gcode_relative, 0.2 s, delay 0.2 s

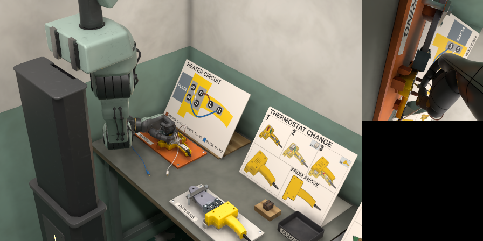R 567 286 69, 37 -87 -32, 93 37 7, 0, tips 22 45 129, 25 66 131, 8 55 76, -14 52 68. Camera -674 -1139 1396, 56 62 -55, 74 -67 -1

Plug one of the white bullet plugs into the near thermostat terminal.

G91 G1 X-0.7 Y1.1 Z-0.7
M100 (thumb) 0.4 1.0 -1.9
M100 (index) 1.0 -1.9 -1.9
